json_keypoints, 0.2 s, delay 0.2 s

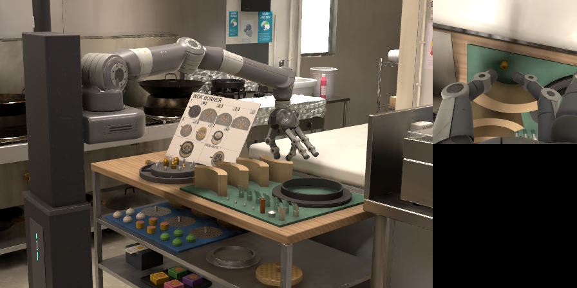R 805 44 88, 0 -5 -100, 24 -97 5, 27, tips 0 -26 176, 30 125 157, 0 24 178, -30 125 157. Camera -743 -1751 632, 56 80 -21, 82 -57 1
{"arm": {"points": [804.9, 50.5, 207.6, 799.1, 67.4, 86.6, 810.4, 21.3, 88.9], "thumb": [0.0, -26.4, 175.9], "index": [30.3, 124.8, 156.9], "middle": [0.0, 24.4, 177.8], "ring": [-30.3, 124.8, 156.7]}}

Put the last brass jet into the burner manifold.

{"arm": {"points": [803.2, 51.1, 202.2, 799.1, 68.3, 81.2, 810.4, 22.5, 83.5], "thumb": [0.0, -26.2, 175.8], "index": [30.3, 124.5, 156.9], "middle": [0.0, 23.7, 177.7], "ring": [-30.3, 125.7, 156.8]}}
